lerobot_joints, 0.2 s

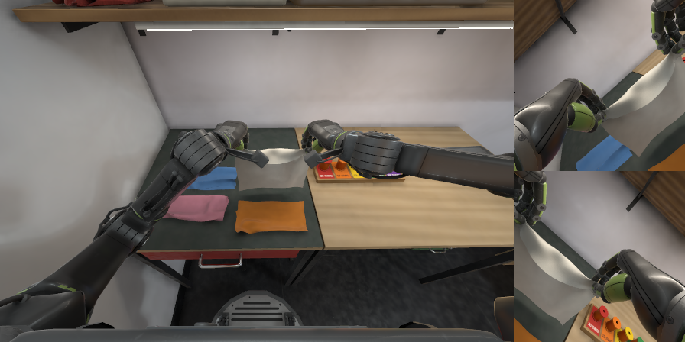R joints 92 59 -93 131 -149 62 -105, 497 -149 1064, 40 10 -91, 88 23 41, 0, tips 15 42 123, 21 56 125, 4 56 125, -13 50 122, -28 53 109. L joints 45 18 -42 126 12 -95 40, 494 41 1063, 39 -9 -92, -89 22 -40, 0, tips 15 -43 122, 21 -56 125, 4 -56 124, -13 -53 122, -28 -55 109. Torso joints 448. Base. Head 0 49. Camera 101 -1 1415, 66 0 -75, 0 -100 0
{"right_j1.pos": 91.6, "right_j2.pos": 58.6, "right_j3.pos": -93.2, "right_j4.pos": 131.3, "right_j5.pos": -148.8, "right_j6.pos": 61.6, "right_j7.pos": -105.0, "right_grip.pos": 0, "right_thumb_x.pos": 15.5, "right_thumb_y.pos": 41.8, "right_thumb_z.pos": 123.2, "right_index_x.pos": 21.2, "right_index_y.pos": 55.7, "right_index_z.pos": 125.2, "right_middle_x.pos": 3.5, "right_middle_y.pos": 56.4, "right_middle_z.pos": 124.9, "right_ring_x.pos": -12.5, "right_ring_y.pos": 50.5, "right_ring_z.pos": 121.6, "right_little_x.pos": -27.9, "right_little_y.pos": 52.7, "right_little_z.pos": 109.3, "left_j1.pos": 45.4, "left_j2.pos": 18.1, "left_j3.pos": -42.3, "left_j4.pos": 126.4, "left_j5.pos": 11.7, "left_j6.pos": -94.9, "left_j7.pos": 40.4, "left_grip.pos": 0, "left_thumb_x.pos": 15.4, "left_thumb_y.pos": -43.1, "left_thumb_z.pos": 122.2, "left_index_x.pos": 20.9, "left_index_y.pos": -56.2, "left_index_z.pos": 124.7, "left_middle_x.pos": 3.9, "left_middle_y.pos": -55.9, "left_middle_z.pos": 124.1, "left_ring_x.pos": -12.6, "left_ring_y.pos": -53.1, "left_ring_z.pos": 121.8, "left_little_x.pos": -28.0, "left_little_y.pos": -54.5, "left_little_z.pos": 109.4, "t1.pos": 448.3, "forward.pos": 0.0, "left.pos": 0.0, "turn_left.pos": 0.0, "pan.pos": -0.1, "tilt.pos": 48.7}

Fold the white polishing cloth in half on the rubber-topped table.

{"right_j1.pos": 91.5, "right_j2.pos": 59.1, "right_j3.pos": -93.1, "right_j4.pos": 132.9, "right_j5.pos": -149.0, "right_j6.pos": 62.5, "right_j7.pos": -104.4, "right_grip.pos": 0, "right_thumb_x.pos": 16.6, "right_thumb_y.pos": 52.4, "right_thumb_z.pos": 119.3, "right_index_x.pos": 20.6, "right_index_y.pos": 47.9, "right_index_z.pos": 122.2, "right_middle_x.pos": 4.0, "right_middle_y.pos": 53.1, "right_middle_z.pos": 123.9, "right_ring_x.pos": -12.6, "right_ring_y.pos": 50.4, "right_ring_z.pos": 121.6, "right_little_x.pos": -27.9, "right_little_y.pos": 52.6, "right_little_z.pos": 109.4, "left_j1.pos": 45.1, "left_j2.pos": 18.1, "left_j3.pos": -42.5, "left_j4.pos": 127.9, "left_j5.pos": 11.4, "left_j6.pos": -96.2, "left_j7.pos": 40.8, "left_grip.pos": 0, "left_thumb_x.pos": 16.6, "left_thumb_y.pos": -51.1, "left_thumb_z.pos": 119.2, "left_index_x.pos": 20.5, "left_index_y.pos": -50.3, "left_index_z.pos": 122.7, "left_middle_x.pos": 4.1, "left_middle_y.pos": -54.8, "left_middle_z.pos": 123.9, "left_ring_x.pos": -12.6, "left_ring_y.pos": -53.5, "left_ring_z.pos": 121.8, "left_little_x.pos": -27.9, "left_little_y.pos": -54.5, "left_little_z.pos": 109.4, "t1.pos": 448.3, "forward.pos": -0.2, "left.pos": 0.1, "turn_left.pos": 0.0, "pan.pos": -0.1, "tilt.pos": 48.7}
